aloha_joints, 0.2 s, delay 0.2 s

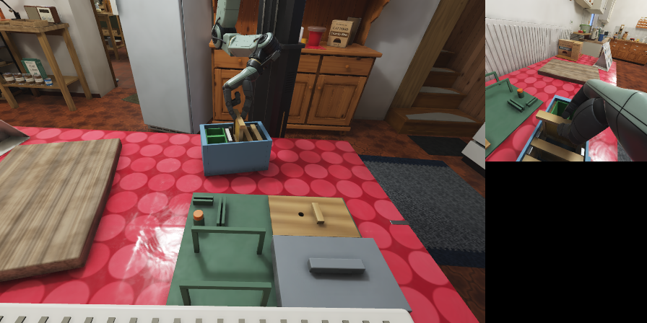R joints -90 -25 124 -44 -88 116, 236 286 202, 16 44 -88, 95 -32 1, 4, tips 20 40 148, 21 71 150, 8 54 76, -14 52 68. Torso joints 803. Base. Camera 600 904 539, -43 -67 -60, -86 50 5
[-1.580, -0.430, 2.161, -0.771, -1.531, 2.023, 0.03, 0.020, 0.040, 0.148, 0.021, 0.071, 0.150, 0.008, 0.054, 0.076, -0.014, 0.052, 0.068, 0.803, 0.000, 0.000, 0.000]

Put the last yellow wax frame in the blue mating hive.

[-1.581, -0.430, 2.023, -0.779, -1.432, 2.121, 0.00, 0.023, 0.059, 0.142, 0.024, 0.053, 0.143, 0.008, 0.053, 0.077, -0.014, 0.052, 0.068, 0.803, 0.000, 0.000, 0.000]
